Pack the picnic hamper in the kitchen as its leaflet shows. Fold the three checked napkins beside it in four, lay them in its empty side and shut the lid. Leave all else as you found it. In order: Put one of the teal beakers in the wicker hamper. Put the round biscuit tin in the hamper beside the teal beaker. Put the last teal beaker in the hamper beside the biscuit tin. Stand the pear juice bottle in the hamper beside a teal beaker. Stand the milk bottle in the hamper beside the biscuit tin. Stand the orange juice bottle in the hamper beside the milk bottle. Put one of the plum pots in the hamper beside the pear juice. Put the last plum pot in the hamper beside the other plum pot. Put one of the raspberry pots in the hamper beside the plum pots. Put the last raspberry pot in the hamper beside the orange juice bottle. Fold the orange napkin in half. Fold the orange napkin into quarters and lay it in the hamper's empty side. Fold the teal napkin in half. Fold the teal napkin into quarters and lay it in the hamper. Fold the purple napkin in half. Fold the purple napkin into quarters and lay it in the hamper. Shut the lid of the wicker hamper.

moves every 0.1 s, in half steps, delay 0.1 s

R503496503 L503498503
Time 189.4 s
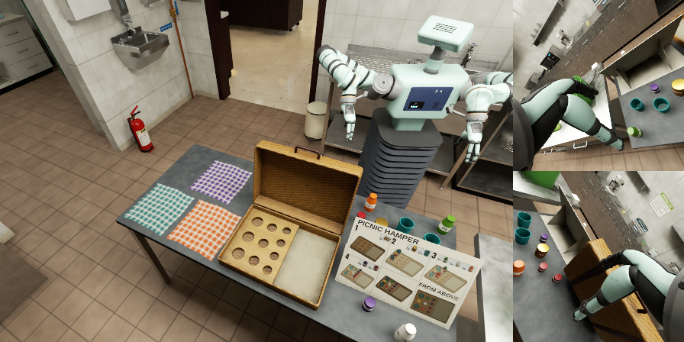C545 R590678485500600500491500400081t513490603i518589604m503590605e579633581 L690678447500600500509500600081t513510603i518411604m503411605e766629486

E490498
E465495
E432490
E402485
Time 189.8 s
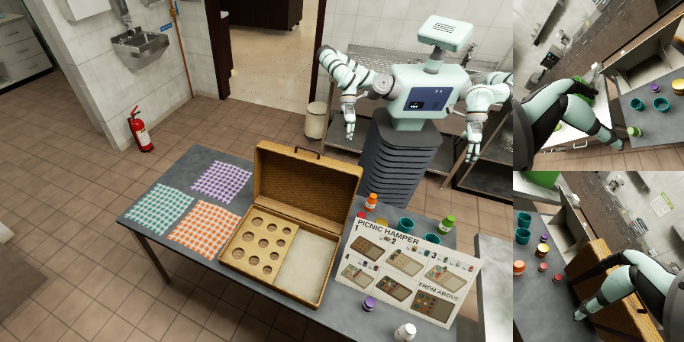C545 R590678485500600500491500400081t513490603i518589604m503590605e579633581 L690678447500600500509500600081t513510603i518411604m503411605e766629486

E385482
E385482
E402485
E434490
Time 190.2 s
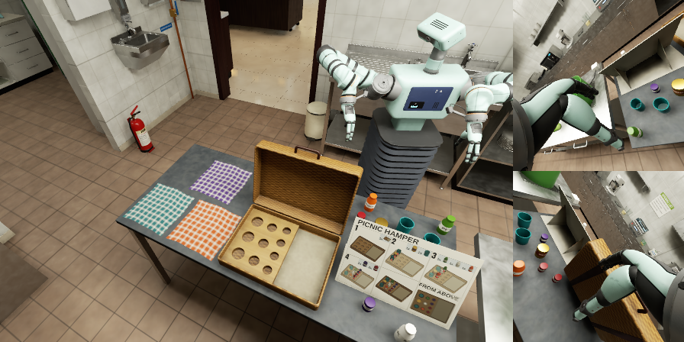C545 R590678485500600500491500400081t513490603i518589604m503590605e579633581 L690678447500600500509500600081t513510603i518411604m503411605e766629486

hold
hold
hold
L502496502
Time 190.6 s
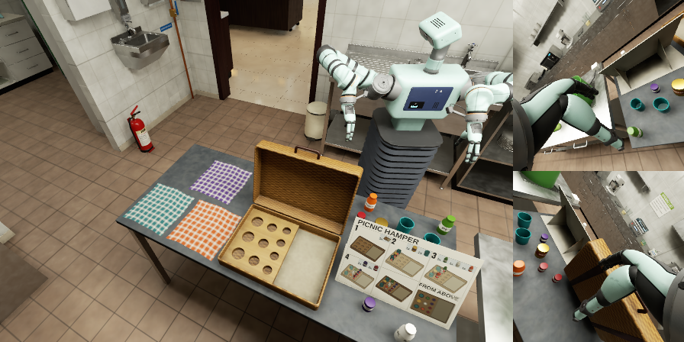C545 R590678485500600500491500400081t513490603i518589604m503590605e579633581 L690678447500600500509500600081t513510603i518411604m503411605e766629486

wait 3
B500499500
B499496499
B498492498
R498498504 B498488498
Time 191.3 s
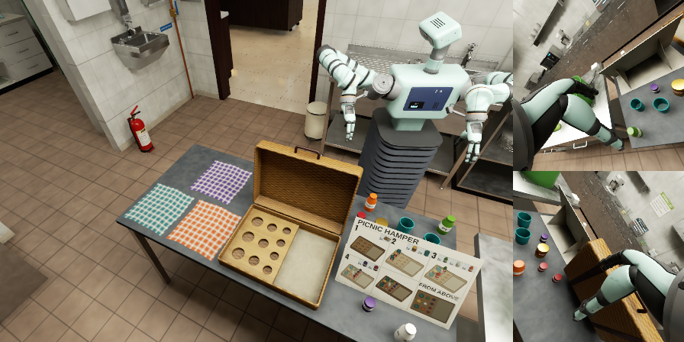C545 R590678485500600500490500400081t513490603i518589604m503590605e578633581 L690678447500600500509500600081t513510603i518411604m503411605e765629486

B497485498
B496481497
B496477496
B495474495
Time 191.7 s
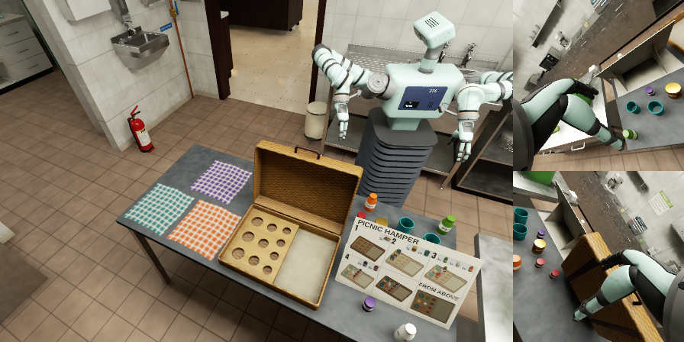C545 R583678488500600500490500401081t513490603i518589604m503590605e572633584 L682678449500600500510500599081t513510603i518411604m503411605e758629487

B494470495
B494467494
B493464493
B492460493
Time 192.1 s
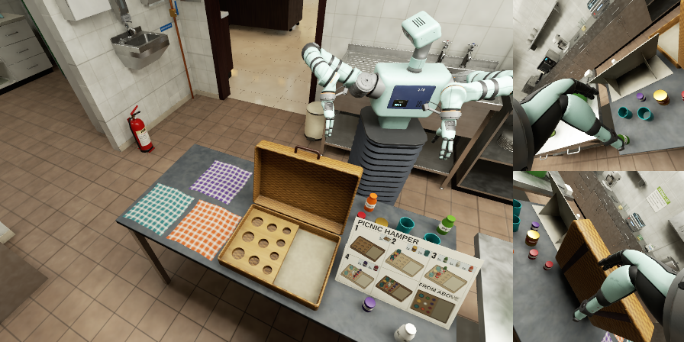C545 R569678494500600500488500401081t513490603i518589604m503590605e560633590 L667678453500600500512500599081t513510603i518411604m503411605e744629490

B492457493
B491455492
B490452492
B490448491
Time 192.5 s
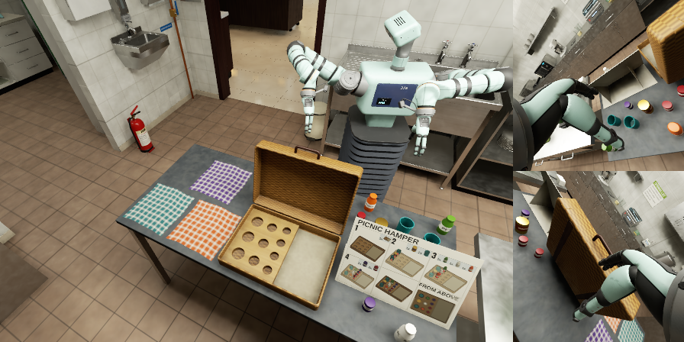C545 R548678502500600500486500401081t513490603i518589604m503590605e542633599 L646678460500600500514500599081t513510603i518411604m503411605e724629495

B489446490
B489444490
B489442490
B488440490
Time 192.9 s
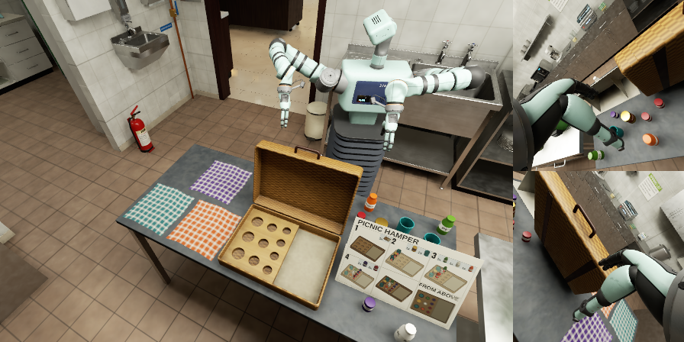C545 R523678514500600500483500401081t513490603i518589604m503590605e519633611 L619678469500600500517500599081t513510603i518411604m503411605e698629501

B487438489
B487436488
B487434488
B487433489
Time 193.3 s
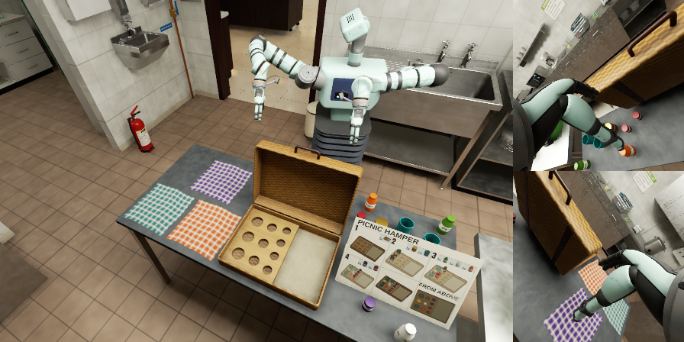C545 R495678528500600500480500402081t513490603i518589604m503590605e494633625 L589678480500600500520500598081t513510603i518411604m503411605e669629510

B486432488
B486431488
B486430488
B486430488
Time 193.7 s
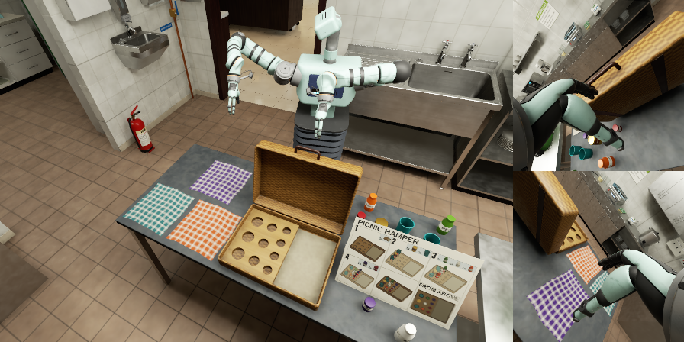C545 R463678545500600500476500403081t513490603i518589604m503590605e467633642 L556678493500600500524500597081t513510603i518411604m503411605e637629520

B486429487
B485429487
B485429488
B486429488
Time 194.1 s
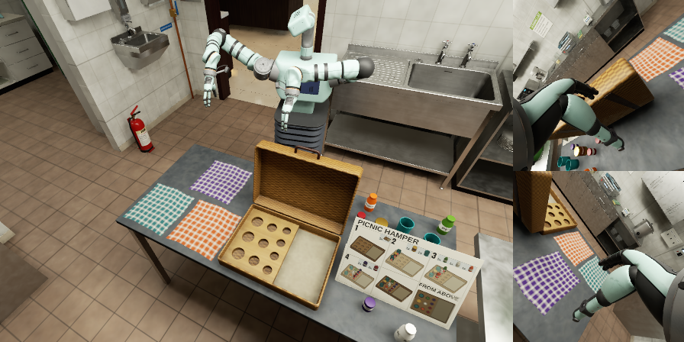C545 R432678564500600500472500404081t513490603i518589604m503590605e439633661 L523678508500600500528500596081t513510603i518411604m503411605e605629532

B486430487
B486430488
B486431488
B486432488
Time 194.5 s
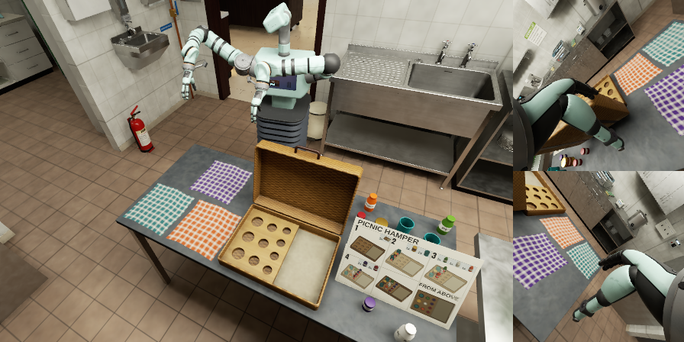C545 R401678584500600500469500405081t513490603i518589604m503590605e412633680 L490678525500600500531500595081t513510603i518411604m503411605e573629545

B487433488
B487435489
B487436489
B488438489
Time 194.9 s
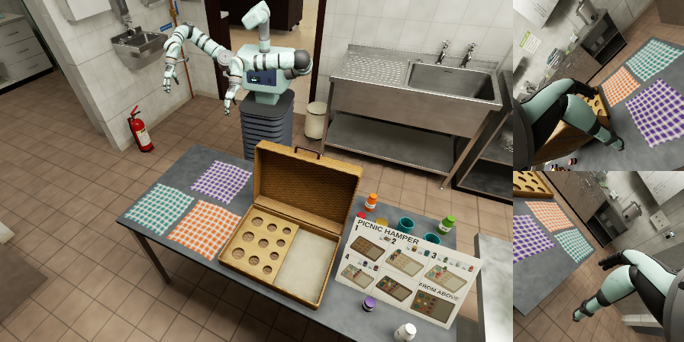C545 R372678604500600500465500406081t513490603i518589604m503590605e387633700 L459678542500600500535500594081t513510603i518411604m503411605e543629559

B488439489
B488442490
B489444490
B489446490
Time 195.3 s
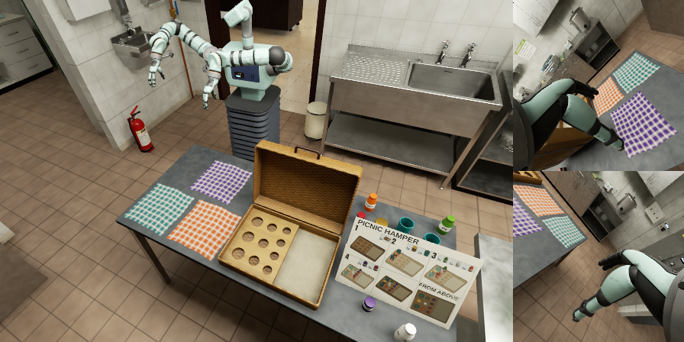C545 R347678623500600500462500408081t513490603i518589604m503590605e365633718 L432678558500600500538500593081t513510603i518411604m503411605e516629573

B490449491
B491452492
B491454492
B491457492
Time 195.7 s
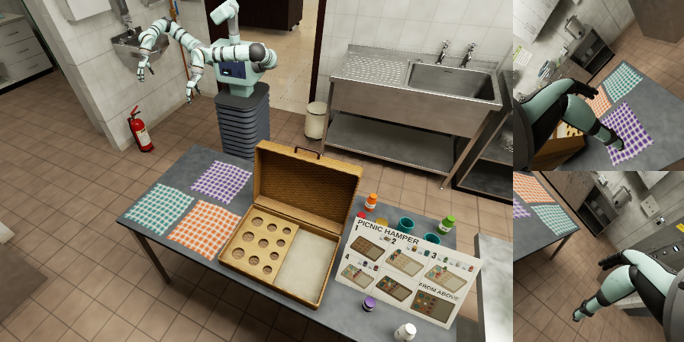C545 R327678640500600500459500409081t513490603i518589604m503590605e347633734 L409678573500600500540500591081t513510603i518411604m503411605e494629585

B492461493
B493463494
B494467494
B494470495
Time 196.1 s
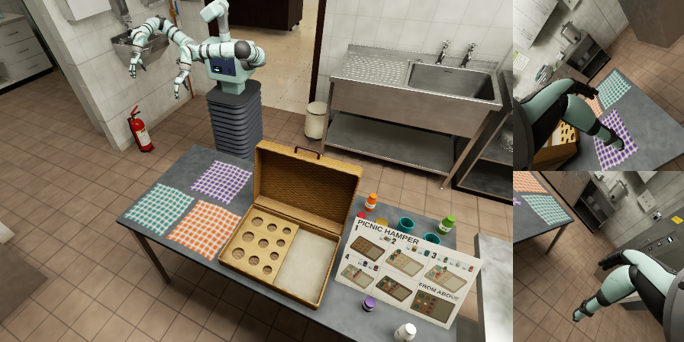C545 R311678654500600500457500410081t513490603i518589604m503590605e333633748 L392678585500600500542500591081t513510603i518411604m503411605e477629595

B495474496
B496477496
B496481496
B496484497
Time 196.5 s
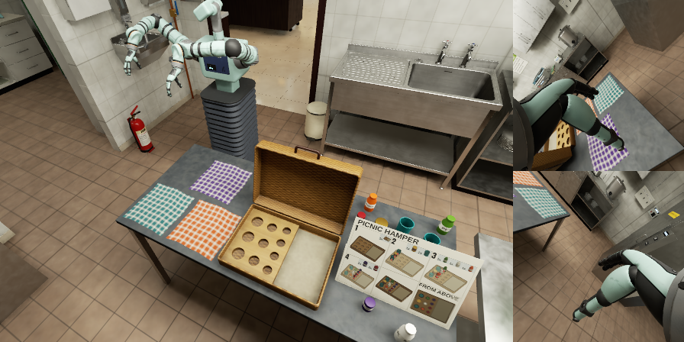C545 R300678663500600500456500410081t513490603i518589604m503590605e324633756 L380678592500600500544500590081t513510603i518411604m503411605e465629601

B498488498
B499492499
B499496499
hold
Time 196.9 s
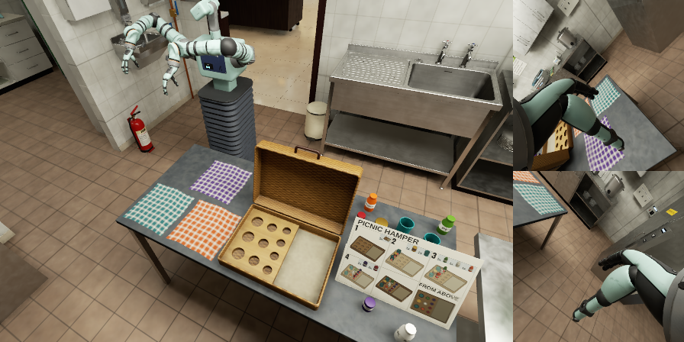C545 R295678668500600500455500410081t513490603i518589604m503590605e320633761 L375678597500600500544500590081t513510603i518411604m503411605e460629605

hold
hold
hold
hold
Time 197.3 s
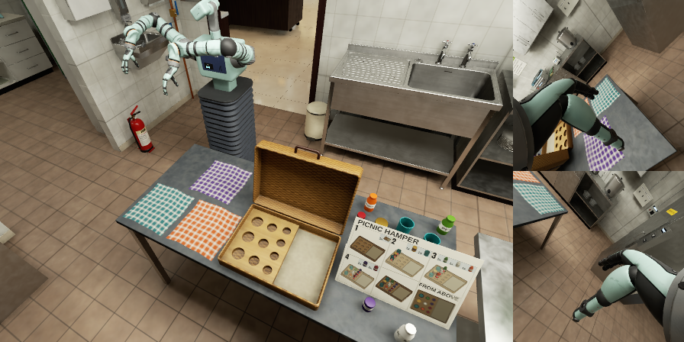C545 R296678667500600500455500411081t513490603i518589604m503590605e319633761 L375678596500600500544500590081t513510603i518411604m503411605e460629605

E501501
E513502
E537504
E569508
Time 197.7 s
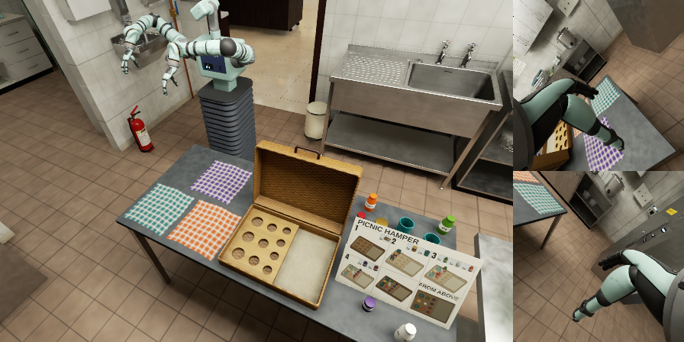C545 R295678668500600500455500411081t513490603i518589604m503590605e320633761 L374678597500600500544500590081t513510603i518411604m503411605e459629605

E600512
E625515
E642516
E649517
